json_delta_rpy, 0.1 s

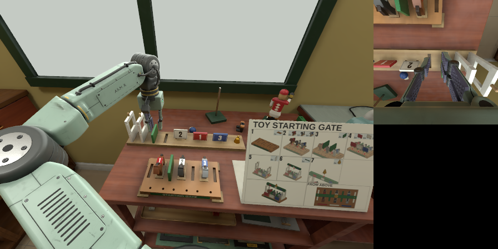R 721 174 133, -1 0 -100, -1 100 0, 26. Base. Camera 242 7 530, 78 6 -62, 8 -100 0

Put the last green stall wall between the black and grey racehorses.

{"arm": {"position": {"x": 13.0, "y": 7.7, "z": -6.5}}}
